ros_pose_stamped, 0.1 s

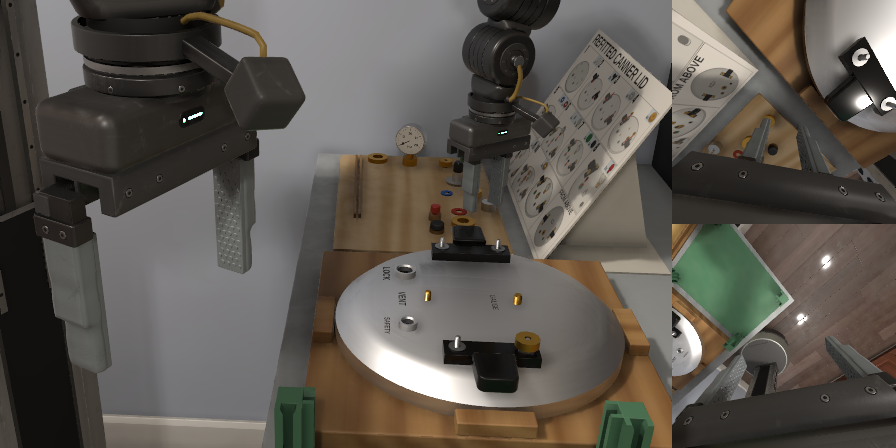R 502 -329 336, 0 0 -100, 0 -100 0, 110. L 430 403 104, 0 0 -100, -47 -88 0, 37. Base. Camera 777 -625 567, -45 78 -43, 86 50 2
right_pose: {position: {x: 0.5019, y: -0.3287, z: 0.3356}, orientation: {x: -1.000, y: 0.000, z: 0.000, w: 0.000}}
right_gripper: {position: 0.1100}
left_pose: {position: {x: 0.4302, y: 0.4035, z: 0.1040}, orientation: {x: -0.970, y: 0.243, z: -0.001, w: 0.000}}
left_gripper: {position: 0.0372}
base: {forward: 0.0000, left: 0.0000, turn_left: 0.000}

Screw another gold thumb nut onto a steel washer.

right_pose: {position: {x: 0.5023, y: -0.3291, z: 0.3353}, orientation: {x: -1.000, y: 0.000, z: 0.000, w: 0.000}}
left_pose: {position: {x: 0.4134, y: 0.4331, z: 0.0763}, orientation: {x: -0.978, y: 0.210, z: 0.000, w: 0.000}}
base: {forward: 0.0001, left: 0.0001, turn_left: 0.000}
